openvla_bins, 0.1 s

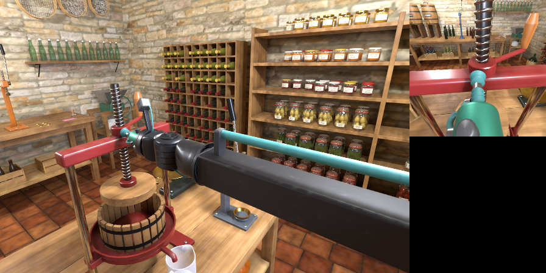R -217 -11 628, -74 -22 64, 65 -46 60, 40. Camera 1403, -2 -95 -32

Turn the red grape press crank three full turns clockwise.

129 127 133 128 109 123 255
